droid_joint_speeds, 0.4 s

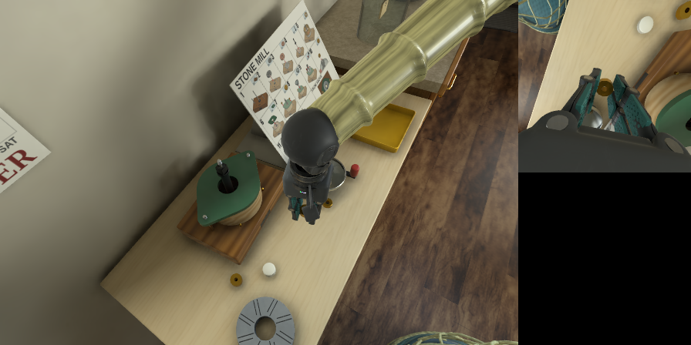R joints 127 31 55 113 -65 -67 -40, 661 -68 121, 1 0 -100, 95 30 1, 23. Torso joints 576. Camera 526 183 675, 41 -41 -82, -80 -58 -12

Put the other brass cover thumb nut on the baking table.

[0.16, 0.10, -0.41, 0.42, -0.19, 0.36, 1.69, 0.83, -0.002]
